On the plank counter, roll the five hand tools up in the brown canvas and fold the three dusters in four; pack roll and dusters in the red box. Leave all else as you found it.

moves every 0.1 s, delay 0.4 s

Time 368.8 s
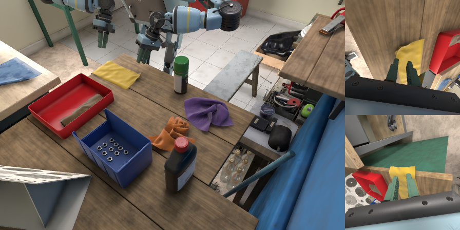C549 R404671518480584449551553568020e341614558 L459671483457588478428452450021e560618491

R482495510505494497503 L496497494501515493500
R481496510504494497500 L496498494501515493500
R480496510504494498500 L496498493501514493500
R480496510505493498500 L495499492501515493500
R481496510505493497503 L495499492501515493503
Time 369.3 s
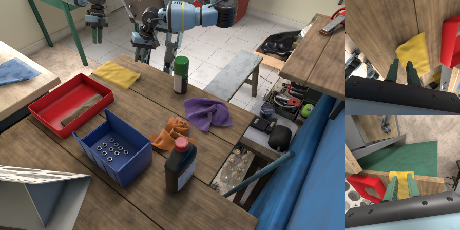C549 R398668523488589456550543575026e332610570 L457668481467594492411466469021e553612487

R480497510505494497500e490491533 L495499492501515493500
R480497510505494498500 L496499492501515494500
R480496510505493498500 L496500492501515494500
R480496510505493497503 L496501492500515494500
R477497511505493497500 L496503493500515494500
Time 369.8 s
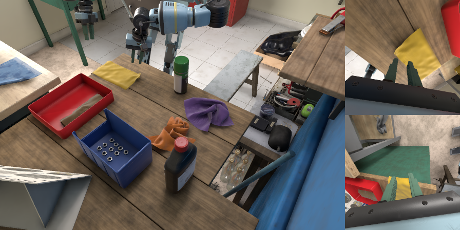C549 R387666529498593463542534584029e324607588 L455667477479598502402479495024e545610484

R473498513505492498500 L496504492499515496500
R469499515506490499500 L496505492499515498500e489498498
R467500516506489499504 L496507493498515500500
R465500516506489499500 L497508493498515501500
R464500516506489499500 L497510494498515501500
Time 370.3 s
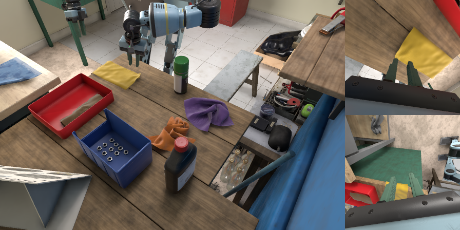C549 R375664535507596472532525592032e320604605 L453667473491599507403489523024e535609481

R468500515505490499500 L497509494498514501500
R472501513504491500503 L497508495499512501500
R479500510503493500500 L498505496499509500500
R486500507502495500500 L499504497499506500500
R493500504
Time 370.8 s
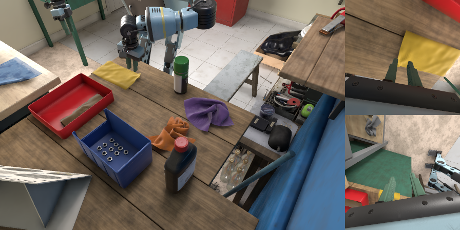C549 R357664543513598484514514598036e320605622 L451671469492600506413490549024e531610481

R497500501
R499500500501500500500
hold
R500500500500500500500
hold
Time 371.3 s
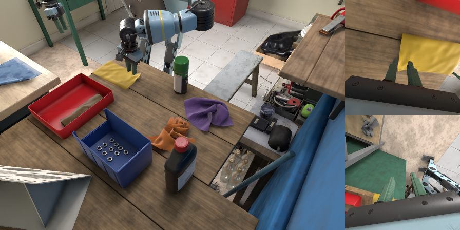C549 R349664547515598489504510599039e321605628 L450674468493600506420491559024e529611481

L500504500500501500500
L500509500
L500514501
L500516501500501500500
L500517501
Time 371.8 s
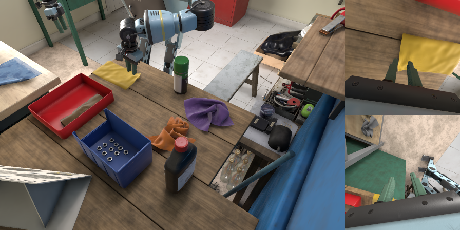C549 R349664547515598489504510599039e321605628 L450674468493600506420491559024e530611481

L499517501500501501500e500506501
L499516501500501501500e500505501
L500513501500501500500e498503500
L500510501500501500500e499504500
L500506500500501500500
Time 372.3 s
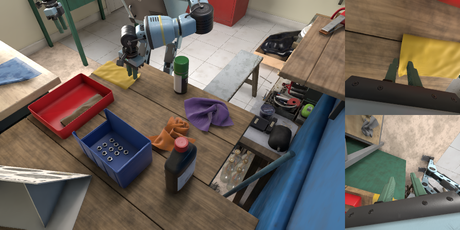C549 R349664547515598489504510599039e321605628 L450682468492600506421490561024e529615481

L500503500
hold
hold
hold
L500501500
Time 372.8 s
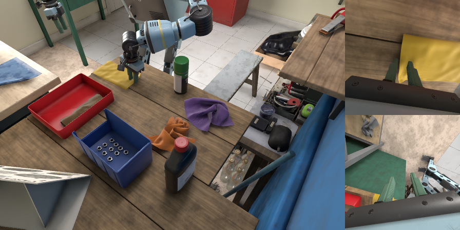C549 R349664547515598489504510599039e321605628 L450687468492599506422490562024e528617481

L500502500
L500503500
L500504500
L500504500
L500503500
L500504500500500500495
hold
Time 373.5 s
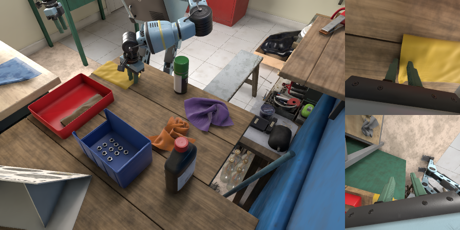C549 R349664547515598489504510599039e321605628 L450688469492599506422490562024e528618481

hold
R500500499 L498503502
L498502501501500501494
L499503501
L501503500500500500496
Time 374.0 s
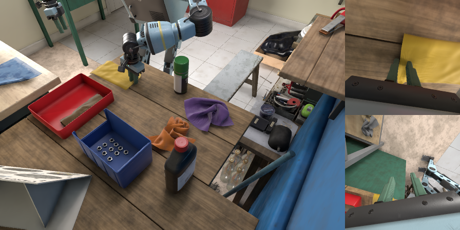C549 R349664547515598489504510599039e321605628 L450689468493600506422491562019e528618481

hold
L501503500500500500496
hold
L501504499
L502504499
